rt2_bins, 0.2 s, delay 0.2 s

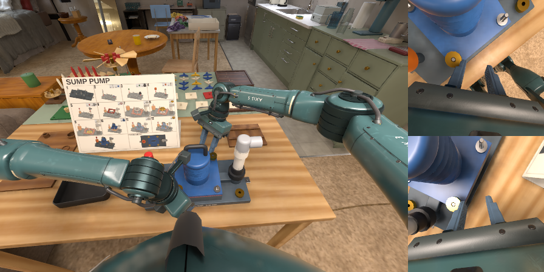R 523 -49 87, -20 27 -94, 78 62 1, 39. L 322 33 86, 20 -26 -94, -78 -63 1, 39. Base. Camera 111 -6 545, 71 -6 -70, -8 -100 0

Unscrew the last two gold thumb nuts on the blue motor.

0 116 125 128 128 128 128 163 141 131 128 128 128 128 163 128 128 128
